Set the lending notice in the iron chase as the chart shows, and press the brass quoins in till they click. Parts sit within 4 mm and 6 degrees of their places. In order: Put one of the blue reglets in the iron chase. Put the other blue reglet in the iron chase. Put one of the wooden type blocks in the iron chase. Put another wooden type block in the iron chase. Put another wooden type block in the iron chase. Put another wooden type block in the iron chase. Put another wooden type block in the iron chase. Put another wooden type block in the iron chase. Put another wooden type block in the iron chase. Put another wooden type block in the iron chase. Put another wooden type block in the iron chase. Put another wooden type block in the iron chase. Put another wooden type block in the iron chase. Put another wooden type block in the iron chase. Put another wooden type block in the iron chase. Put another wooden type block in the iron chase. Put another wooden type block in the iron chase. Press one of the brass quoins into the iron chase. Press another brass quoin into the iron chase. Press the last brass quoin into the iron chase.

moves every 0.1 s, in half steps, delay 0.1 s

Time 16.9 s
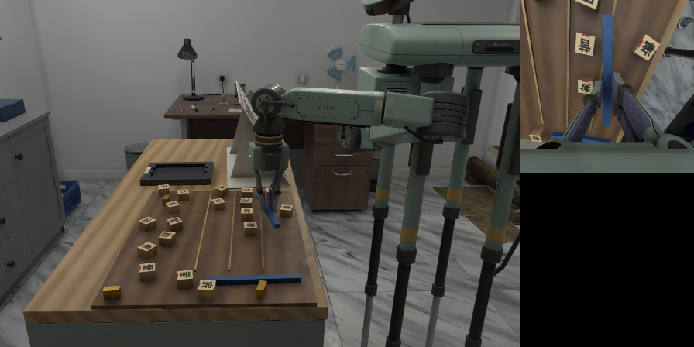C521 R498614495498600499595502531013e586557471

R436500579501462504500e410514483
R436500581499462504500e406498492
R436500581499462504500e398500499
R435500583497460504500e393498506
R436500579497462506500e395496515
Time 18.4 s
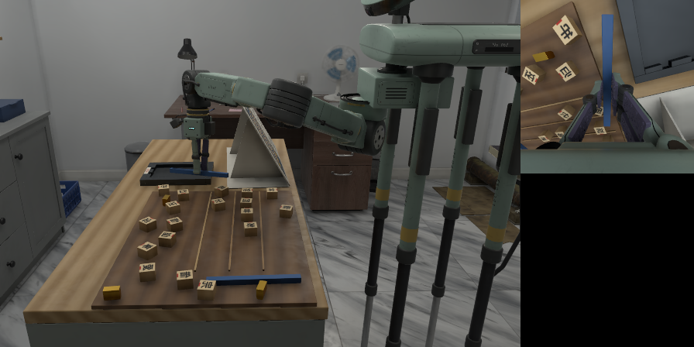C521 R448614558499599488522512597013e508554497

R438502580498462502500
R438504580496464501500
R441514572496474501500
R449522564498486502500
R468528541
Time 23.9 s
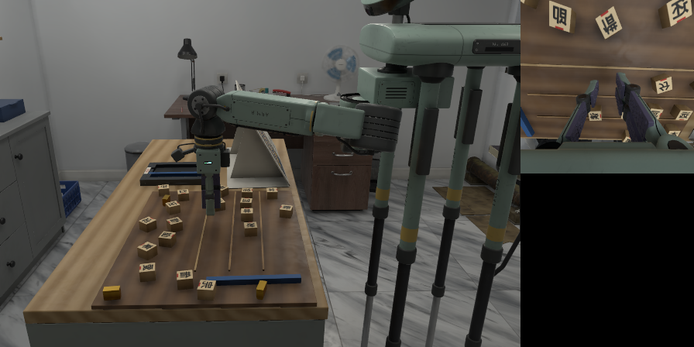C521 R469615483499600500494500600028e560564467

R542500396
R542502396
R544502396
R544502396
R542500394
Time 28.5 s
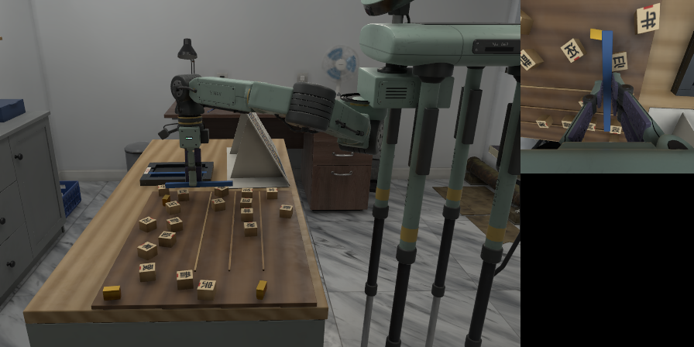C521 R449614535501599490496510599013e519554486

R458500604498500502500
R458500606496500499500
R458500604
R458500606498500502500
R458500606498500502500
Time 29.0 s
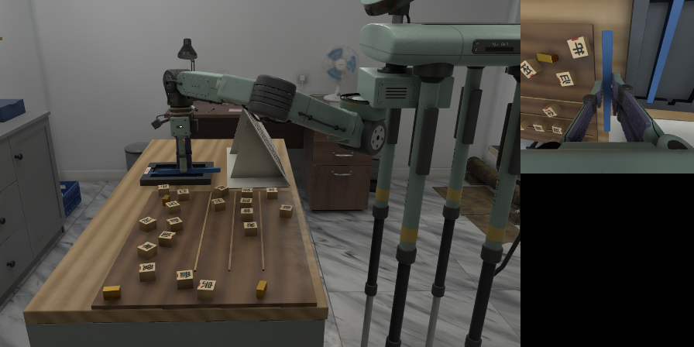C521 R438614562502599487495513599013e500554506

R458502606
R458504602498502502500
R459514596498502502500
R466524581498500502500
R478530551498500502500
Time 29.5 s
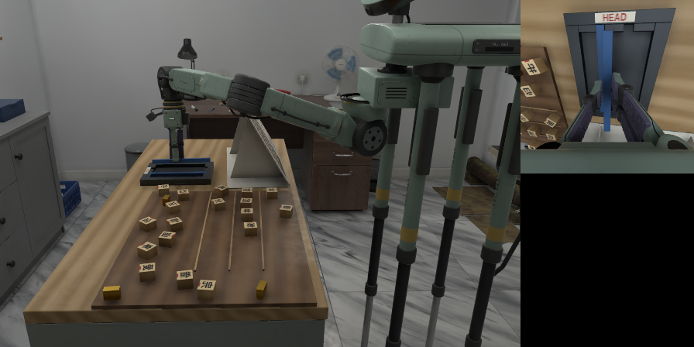C521 R428617588502599485496516599013e487558530

R490528522
R497516504
hold
hold
hold
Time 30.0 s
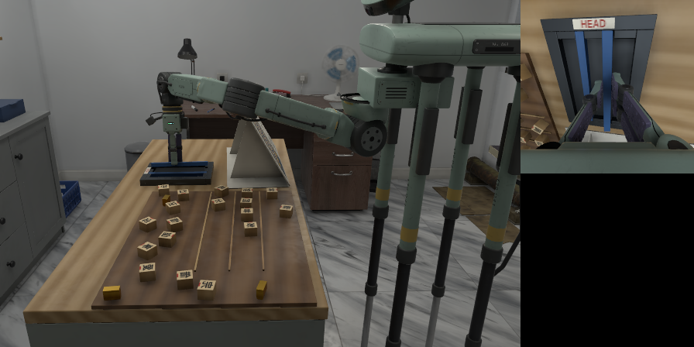C521 R426621591501599484496516599013e486560533

R500502500
hold
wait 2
R500504500
R498508500
R496510499
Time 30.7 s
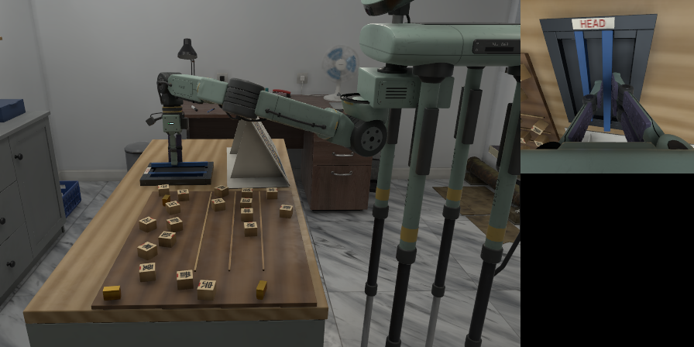C521 R426622591502599484496516599013e486560533

R496506499500500502500
R498502502
R497502504504500501500
R500506500514500501500
R501512496522500502500
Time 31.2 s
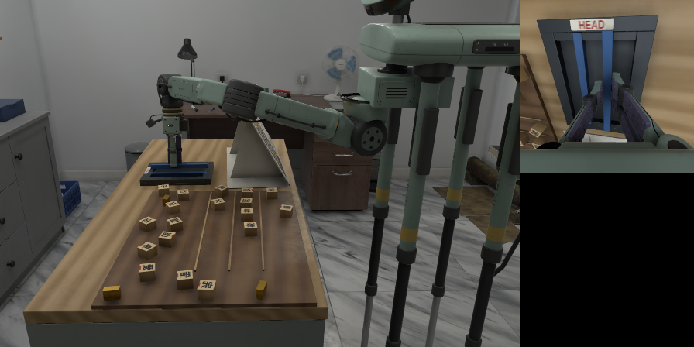C521 R426623591501599487495513599013e486561531

R501514494522500502500
R501514496518500501500
hold
hold
hold
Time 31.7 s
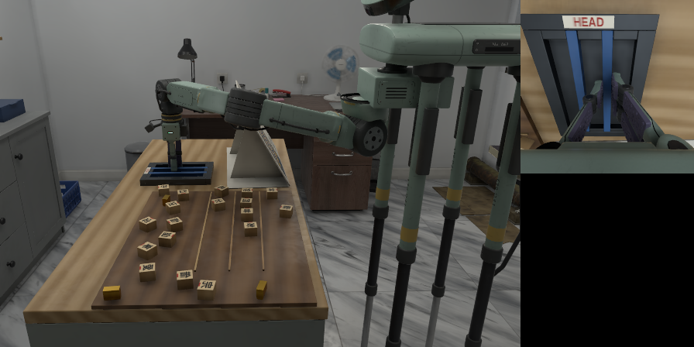C521 R426625590499600500495500600013e487564523

R500500500500500500510
R500500500500500500507
hold
hold
R500492500
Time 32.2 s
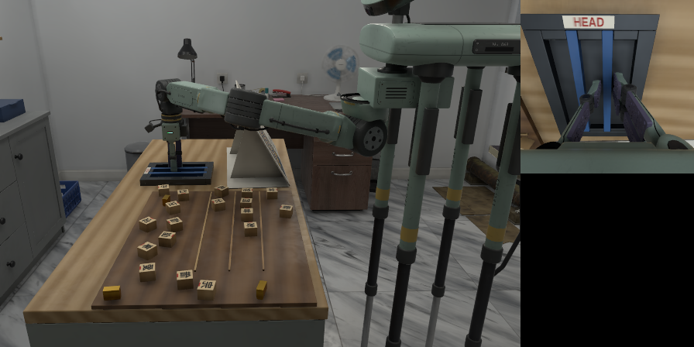C521 R426625590499600500495500600020e487564523

R500478500
R501460486500496500500
R502446460500488500500
R501450429500482500522
R503470407500476500500
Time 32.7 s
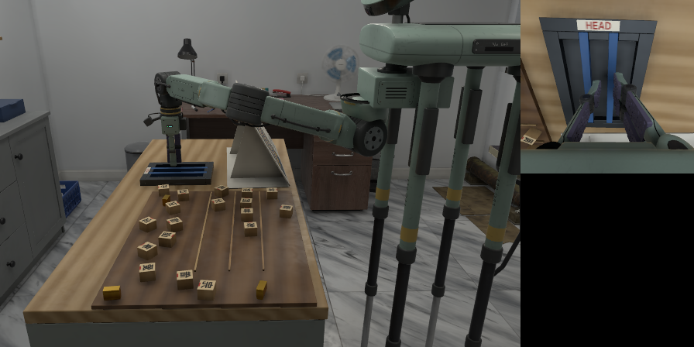C521 R426617584499600500490500599020e491559519

R504490393500474498500e537498432
R506498385500472498500
R505500387500472498500
R505500389500472500500
R505502389498472500500
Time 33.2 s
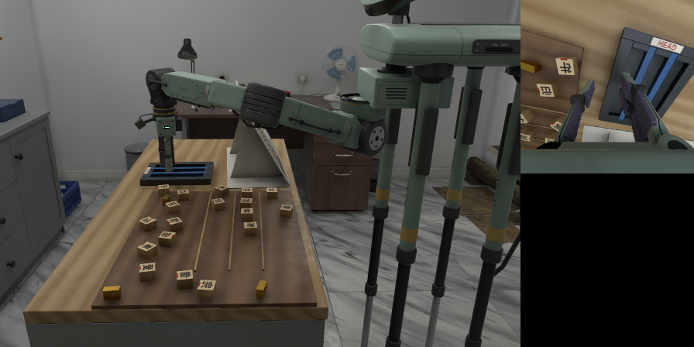C521 R427614557500600500466500594042e502558502

R503502387498472500500
R503500387500472500500
R505500389500472500500
R505500387500470500500
R504500391498472500500
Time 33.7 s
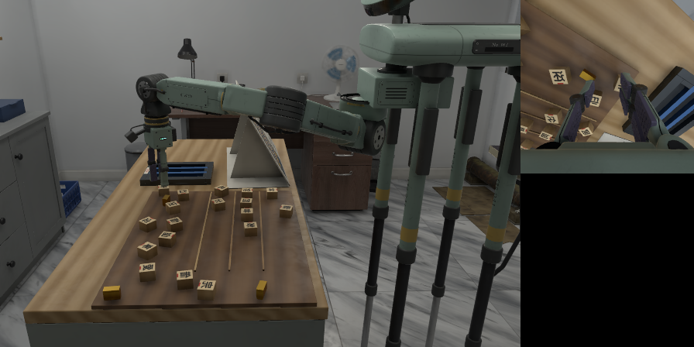C521 R428614527499600500444500583042e512558490

R505500389498472500500
R505500387500472500500
R504504391500474500500
R504510403498478500500
R504514425498486500500
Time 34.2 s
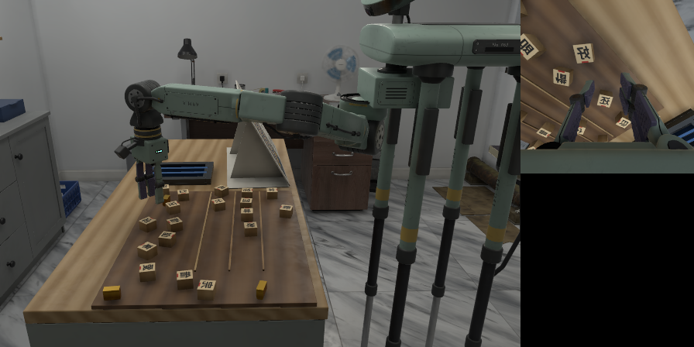C521 R429615499500600500425500567042e519560484

R501518451
R500514480500498500500
R499508496
R500502500
hold
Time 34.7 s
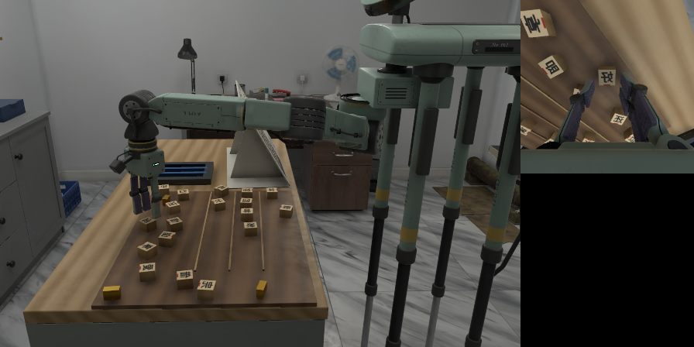C521 R430618490500600500422500563042e520562483

hold
R500508500
R500518500
R500522500
R500520500500500500479
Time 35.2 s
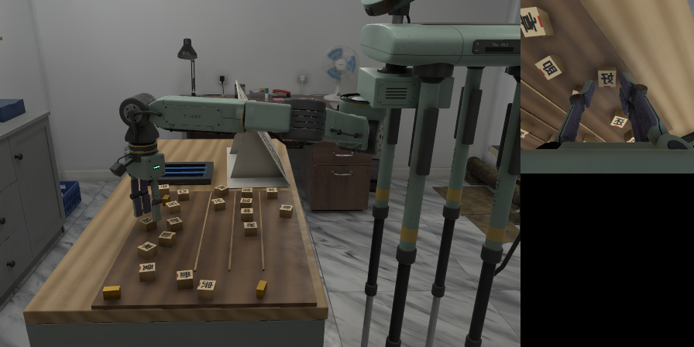C521 R430621490500600500422500563042e520563482

R500514500
hold
R500502500
hold
hold
